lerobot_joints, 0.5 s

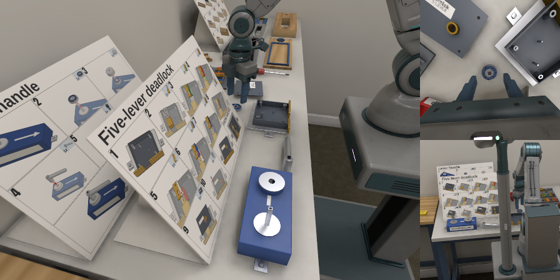R joints 10 27 12 112 -8 42 -42, 524 1 51, 1 0 -100, -76 65 0, 56. Torso joints 487. Base. Camera 420 712 452, 21 -74 -64, -97 -26 -2
{"j1.pos": 9.8, "j2.pos": 26.9, "j3.pos": 12.2, "j4.pos": 111.9, "j5.pos": -8.3, "j6.pos": 41.7, "j7.pos": -42.4, "grip.pos": 51, "t1.pos": 487.1, "forward.pos": 0.0, "left.pos": 0.0, "turn_left.pos": 0.0}

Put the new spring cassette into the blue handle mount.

{"j1.pos": 9.8, "j2.pos": 27.7, "j3.pos": 12.3, "j4.pos": 112.6, "j5.pos": -8.8, "j6.pos": 40.3, "j7.pos": -43.1, "grip.pos": 51, "t1.pos": 487.1, "forward.pos": 0.0, "left.pos": 0.0, "turn_left.pos": 0.0}
